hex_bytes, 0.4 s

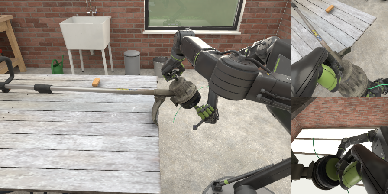R 239 534 792, -66 -75 4, 11 -15 -98, 0, tips 21 44 80, 16 53 126, 6 43 75, -10 40 66, -23 39 60. L 142 395 799, 43 89 17, 83 -32 -46, 0, tips 21 -44 80, 17 -50 125, 6 -43 74, -10 -40 66, -22 -39 60. Camera 620, 0 52 85, 100 0 0

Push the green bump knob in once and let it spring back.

83492A8007FF800801FFF8008008008008008008008008008008008008008008006F087A7C88008007FFFFF800800800800800800800800800800800800800800800
